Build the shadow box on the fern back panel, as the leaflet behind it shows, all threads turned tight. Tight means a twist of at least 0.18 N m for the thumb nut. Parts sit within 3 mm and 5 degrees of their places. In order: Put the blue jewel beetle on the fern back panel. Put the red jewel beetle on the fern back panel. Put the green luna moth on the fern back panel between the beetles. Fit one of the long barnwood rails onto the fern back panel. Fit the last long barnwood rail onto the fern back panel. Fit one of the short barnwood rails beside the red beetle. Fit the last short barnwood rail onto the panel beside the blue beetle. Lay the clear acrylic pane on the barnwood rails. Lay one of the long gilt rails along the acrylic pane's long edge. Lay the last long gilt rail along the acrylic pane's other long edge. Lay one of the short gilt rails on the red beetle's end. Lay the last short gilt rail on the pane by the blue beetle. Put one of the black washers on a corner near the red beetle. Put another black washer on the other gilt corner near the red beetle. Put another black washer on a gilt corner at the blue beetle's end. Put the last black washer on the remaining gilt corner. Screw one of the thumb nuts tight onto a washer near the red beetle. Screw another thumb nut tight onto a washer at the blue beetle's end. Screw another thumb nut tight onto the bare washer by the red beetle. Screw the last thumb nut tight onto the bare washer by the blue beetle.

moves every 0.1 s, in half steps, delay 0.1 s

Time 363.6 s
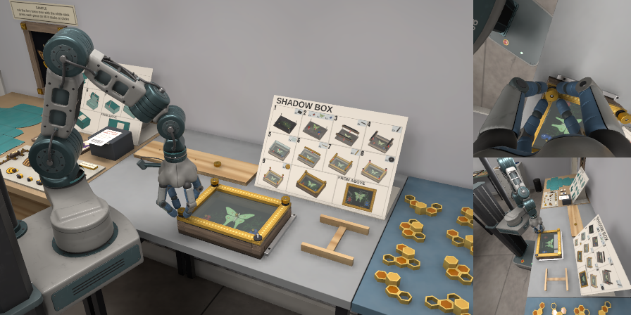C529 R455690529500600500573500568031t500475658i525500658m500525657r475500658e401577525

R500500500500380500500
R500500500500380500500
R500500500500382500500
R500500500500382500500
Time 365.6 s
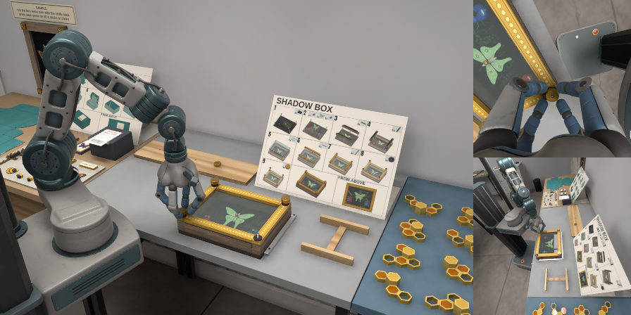C529 R455690529500600500402500522031t500475658i525500658m500525657r475500658e400578524

R500502500500510500500t500506500i495500500m500495500r506500500
R500500500500524500500t500501500i499500500m500495500r506500500
R500500500500560500500t500505498i494500498m500495498r506500498
R500500500500596500500t500510495i486500493m500487493r514500493
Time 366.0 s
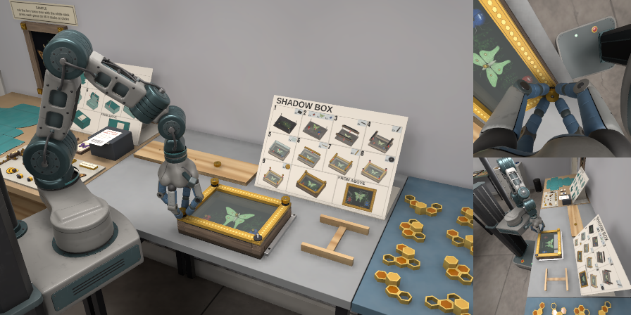C529 R455691529500600500405500530022t500480658i521500658m500521658r480500659e401578524

R500500500500612500500t500515492i478500488m500480488r521500487
R500500500500614500500t500516491i477500487m500479487r522500486
R498500499500614500500t500515492i478500488m500480489r521500487
R500498500500614500500m500480489
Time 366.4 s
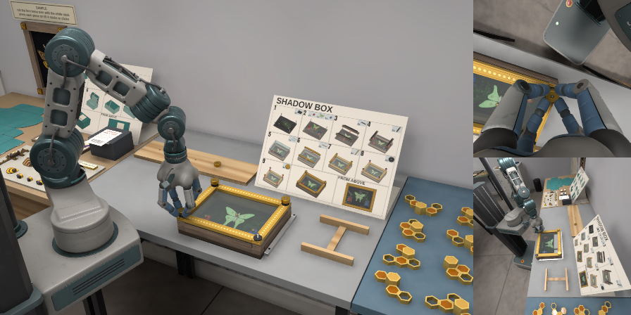C529 R455691529500600500451500587018t500481657i519500657m500519657r482500657e402577526

R500498500500614500500
R500498500500614500500
R500498500500614500500
R500498500502614501500e499500497
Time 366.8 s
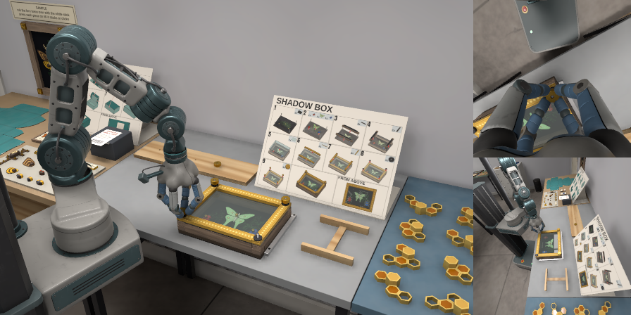C529 R455691528500600499531500595018t500482657i519500657m500519657r482500657e403576527

R500498500503614499500
R500498500501614498500
R500498500500616500500
R500498500500614500500
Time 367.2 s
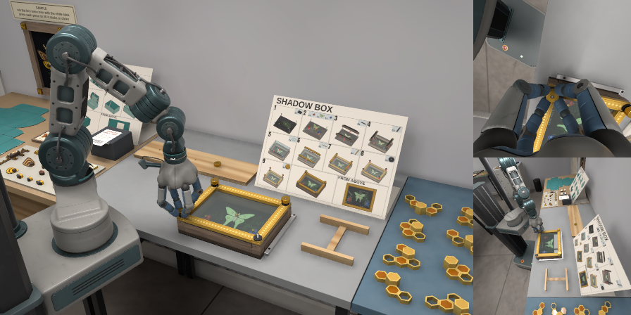C529 R455691528500600500591500541018t500482657i519500657m500519657r482500657e403576527

R500498500500614500500
R500498500500614500500
R502498501500616500500
R502498501500616500500e498502495
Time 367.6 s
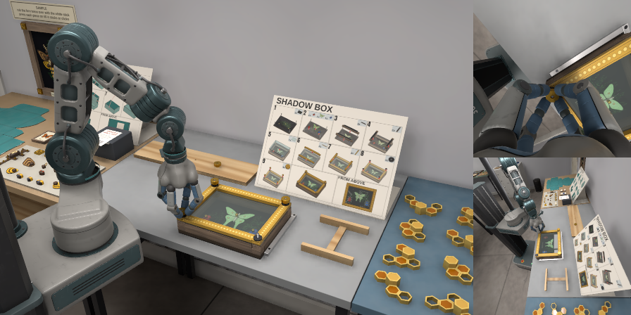C529 R454691528500600500592500460018t500482657i519500657m500519657r482500657e403575528

R502498501500614500500
R500498500501614498500
R503500499500616500500
R501498498500616500500e494502498
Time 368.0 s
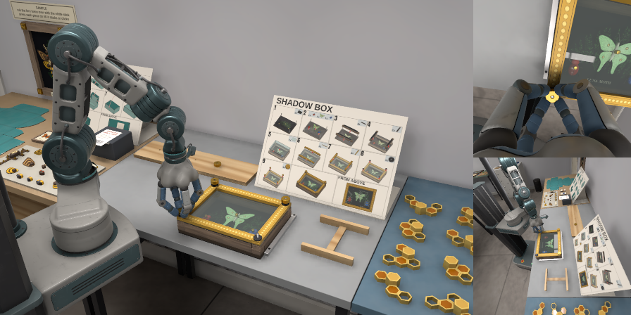C529 R454691529500600500523500403018t500482657i519500657m500519657r482500657e404575528

R501498498501616498500
R501498498501610498500
R501498498500572500500
R501498498500530500500
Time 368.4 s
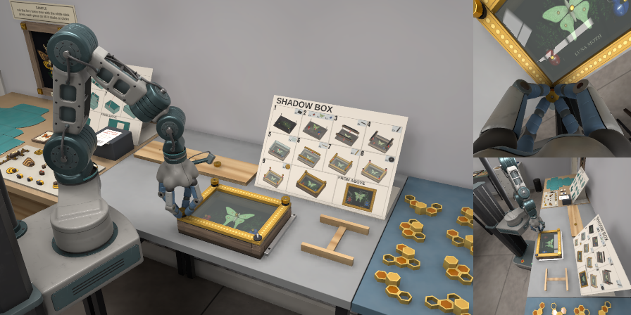C529 R454691529500600500454500411019t500481657i519500657m500519657r481500657e403575528

hold
hold
Rt500511495i484500492m500484492r517500491
Rt500504498i494500497m500494497r506500497
R501496498t500499500i501500500m500501500r499500500
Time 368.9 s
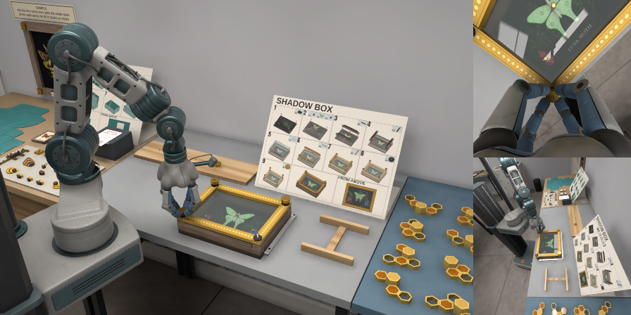C529 R454691529500600500445500417019t500481657i519500657m500519657r481500657e403575528

R500494500t500497500i503500500m500503500r497500500
R500474500t500496500i505500500m500505500r496500500
R503454510500494500500t500493500i508500500m500508500r493500500
R512452546500466500500t500494500i506500500m500505500r495500500
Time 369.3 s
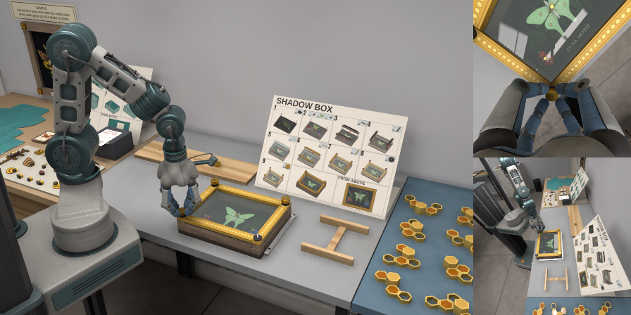C529 R455687529501600500444500417027t500477658i523500657m500523657r477500658e399574528

R521464586499434502500t500497500i503500500
R528480613499416502500
R530492622500408500500
R531500627500404500500
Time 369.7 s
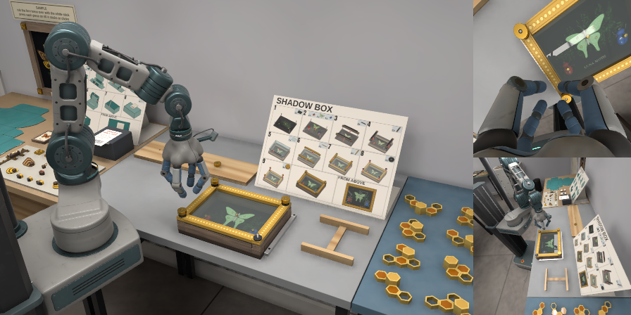C529 R459681544500600500480500402036t500472658i528500657m500527657r472500658e401575531

R531502627502404501500
R531502625502406501500
R531500625503406499500e546530557
R531500625503404499500
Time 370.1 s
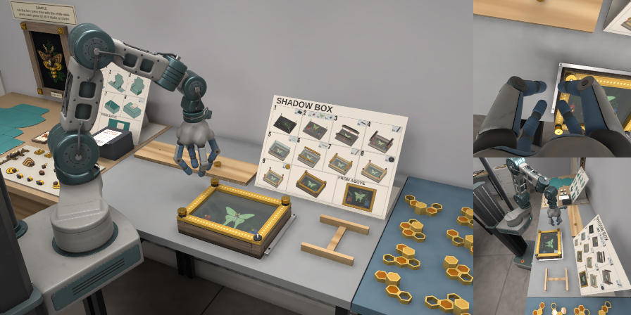C529 R465681570500600499548499412036t500473658i528500657m500527657r472500658e411578540

R529500624502404501500
R535502622502406501500
R534508619502410501500
R525524603503422499500
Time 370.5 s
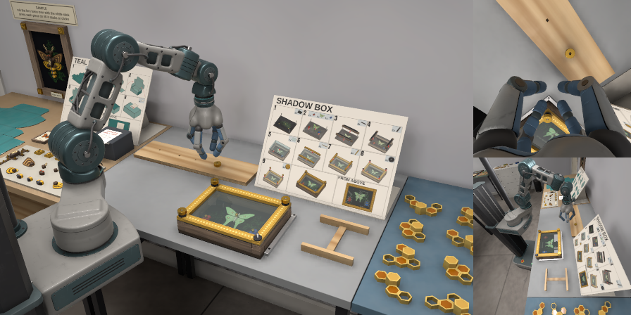C529 R471681597500600499593500464036t500473658i528500657m500527657r472500658e422586554

R521540582503438499500
R514546546503464499500
R507544516
R503528499
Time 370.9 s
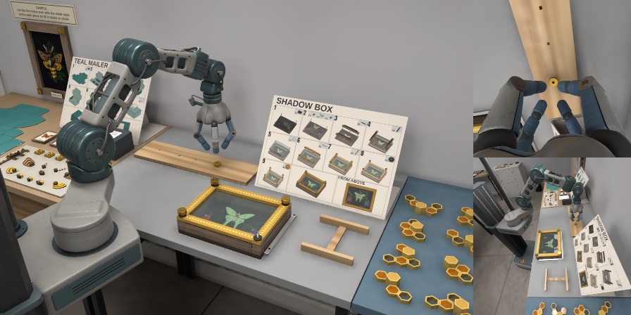C529 R475689615500600499600500509036t500473658i528500657m500527657r472500658e431596566

hold
hold
hold
R500518500500500500500
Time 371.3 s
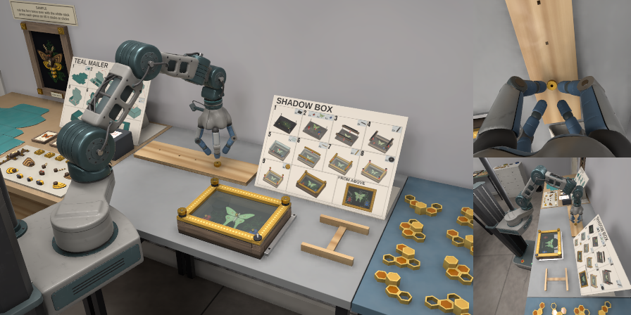C529 R476691614500600500600500509036t500473658i528500657m500527657r472500658e431596566

R500536500
R501544498
R501540498
R499532497
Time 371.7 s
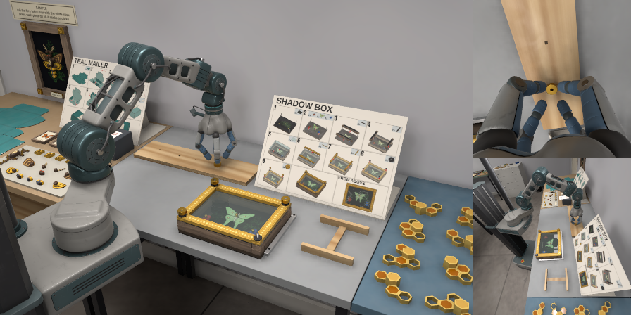C529 R476697614500600500600500509036t500473658i528500657m500527657r472500658e432598568

R498524499e501516507
R500512500
R500504500
hold
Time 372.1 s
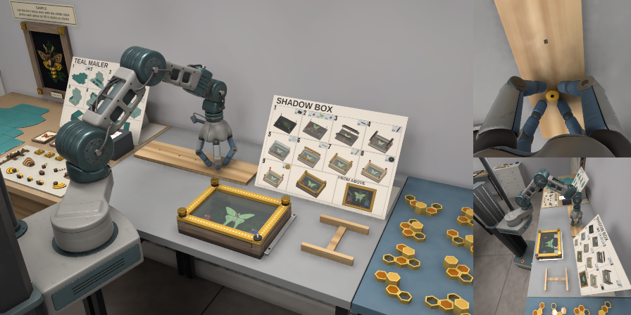C529 R475702614500600500600500509036t500473658i528500657m500527657r472500658e433601569

hold
R500500500t500505500i495500500m500495500r506500500
R500502500
Rt500505500i495500500r506500500
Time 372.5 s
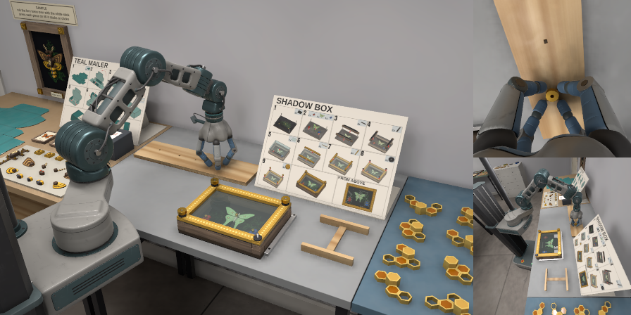C529 R476703614500600500600500509032t500475658i526500657m500526657r475500658e433601569

Rt500505500i495500500m500495500r506500500
Rt500505500i495500500m500495500r506500500
Rt500505500i495500500r506500500
Rt500503499i496500499m500497499r505500498
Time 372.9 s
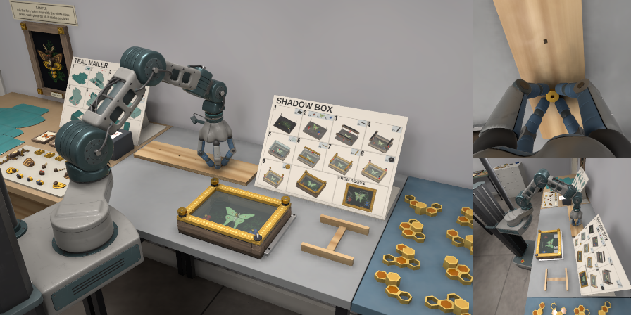C529 R476703614500600500600500509022t500480658i521500658m500521658r480500659e433601569

R500496500t500508496i488500494m500488494r513500493
R500474500t500513492i480500488m500480488r521500487
R502448496500498500500t500515491i477500486m500478487r523500486
R506420481500488500500t500514492i478500487m500479488
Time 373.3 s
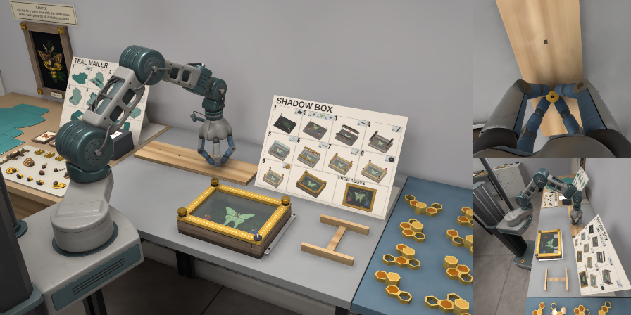C529 R476699614500600500600500509019t500482657i520500657m500519657r482500657e433600568

R510408459500476500500t500513493
R521430422500456500500i479500488
R530462389500438500500
R534486374499428502500
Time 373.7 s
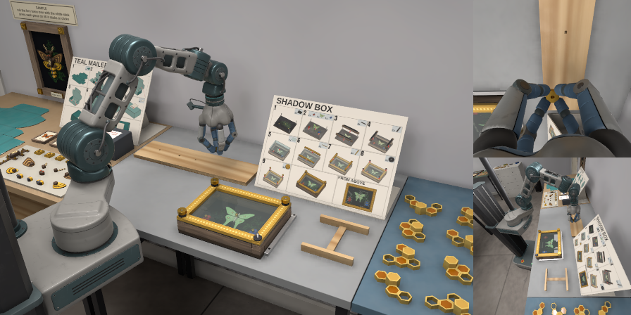C529 R480683599501600501592499539018t500482656i519500657m500519657r482500657e429588556

R535496372497426501500
R535500372497426501500e502480447
R536500370498426499500
R533500371498424499500
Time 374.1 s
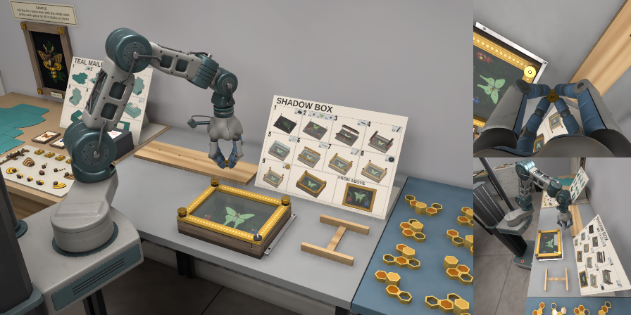C529 R486683575500600501565499576018t500482656i519500657m500519657r482500657e430583547

R535500372498424499500
R535500372497426501500
R533500371497426501500
R533500371498426499500
